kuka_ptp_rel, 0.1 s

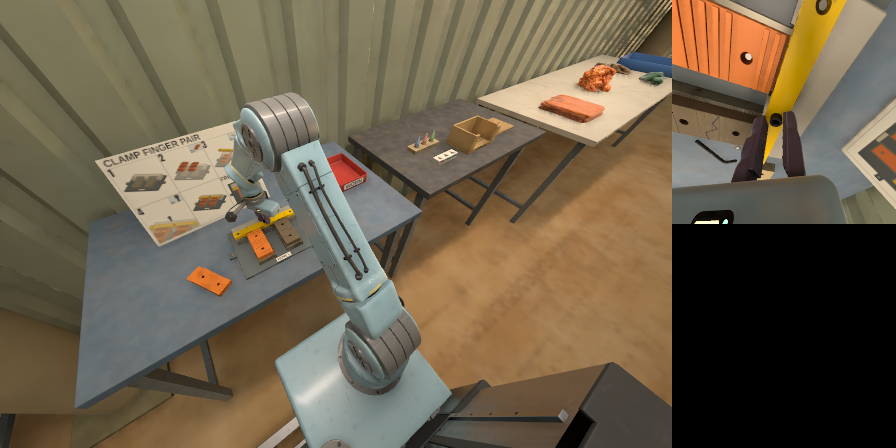R joints -6 37 3 99 -16 52 53, 582 71 64, -1 0 -100, 84 54 -1, 19. Torso joints 502. Base. Camera 5 142 636, 55 -36 -76, -55 -84 0

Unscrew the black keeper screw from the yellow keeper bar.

PTP_REL {A1 -1.28, A2 -0.01, A3 -2.17, A4 0.11, A5 1.92, A6 -0.05, A7 10.06}
